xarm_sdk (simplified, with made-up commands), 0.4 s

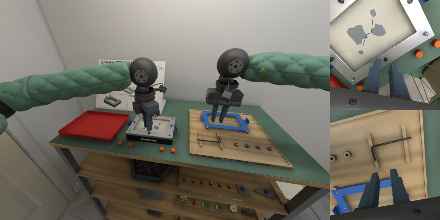R 512 -270 102, 0 0 -100, 29 96 0, 20. L 532 6 79, 0 0 -100, -90 -43 -1, 16. Base. Camera 150 -14 379, 85 -11 -51, -13 -99 0
right.set_servo_cartesian([512.1, -269.8, 102.1, -180.0, 0.0, 163.0])
right.set_gripper_position(152)
left.set_servo_cartesian([531.9, 6.0, 79.2, -179.7, 0.2, -64.4])
left.set_gripper_position(122)
base.move(0.0, 0.0, 0.0)

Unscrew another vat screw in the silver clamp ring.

right.set_servo_cartesian([512.1, -270.7, 102.5, -180.0, 0.0, 163.0])
left.set_servo_cartesian([530.6, 4.8, 63.1, -179.9, -0.2, -64.4])
base.move(-0.1, 0.0, 0.0)
